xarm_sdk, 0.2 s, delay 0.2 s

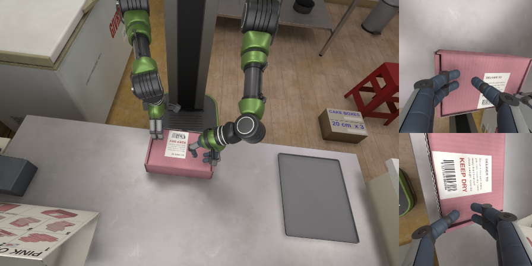R 512 -113 876, 41 6 -91, 91 -10 40, 20, tips 0 -19 145, 12 18 146, -12 18 146. L 604 38 885, -1 -24 -97, -11 -96 24, 21, tips 0 19 145, 12 -18 147, -12 -19 147. Base. Camera 955 -34 1624, -51 8 -85, 2 100 8
right.set_servo_cartesian([511.6, -112.8, 876.0, 156.1, -5.6, 85.9])
right.set_gripper_position(135)
right.move_thumb(0.0, -19.3, 145.4)
right.move_index(11.5, 17.7, 146.2)
right.move_middle(-11.5, 17.8, 146.2)
left.set_servo_cartesian([604.5, 38.2, 885.3, 165.9, -1.1, -6.3])
left.set_gripper_position(139)
left.move_thumb(0.0, 19.3, 145.4)
left.move_index(11.5, -18.2, 146.7)
left.move_middle(-11.5, -18.7, 146.7)
base.move(0.0, 0.0, 0.0)

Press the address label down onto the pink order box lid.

right.set_servo_cartesian([510.2, -112.5, 864.8, 155.9, -5.9, 85.9])
right.set_gripper_position(259)
right.move_thumb(0.0, -38.2, 149.4)
right.move_index(11.5, 18.1, 146.1)
right.move_middle(-11.5, 17.8, 145.9)
left.set_servo_cartesian([605.2, 38.5, 871.4, 166.1, -1.0, -6.2])
left.move_thumb(0.0, 19.4, 145.0)
left.move_index(11.5, -18.6, 146.3)
left.move_middle(-11.5, -18.3, 146.6)
